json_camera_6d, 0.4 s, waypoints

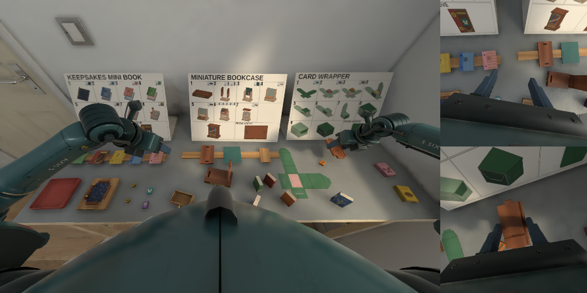R 501 0 628, 3 30 95, 100 6 -5, 52. L -211 5 494, 12 25 96, 96 22 -17, 66. Base. Head 0 50. Camera 539, 0 -65 -76
{"right": {"position": [0.501, 0.000, 0.628], "rotation": [0.069, -0.951, 0.300, 0.997, 0.057, -0.049], "gripper": 0.052}, "left": {"position": [-0.211, 0.005, 0.494], "rotation": [0.252, -0.944, 0.212, 0.960, 0.218, -0.173], "gripper": 0.066}, "base": [0.000, 0.000, 0.000], "head": [0.000, 0.868]}

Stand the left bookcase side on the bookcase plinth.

{"right": {"position": [0.352, -0.019, 0.575], "rotation": [-0.148, -0.989, -0.002, 0.952, -0.143, 0.272], "gripper": 0.049}, "left": {"position": [-0.086, -0.050, 0.453], "rotation": [0.250, -0.917, 0.310, 0.843, 0.049, -0.536], "gripper": 0.034}, "base": [0.000, 0.000, 0.000], "head": [0.000, 0.868]}
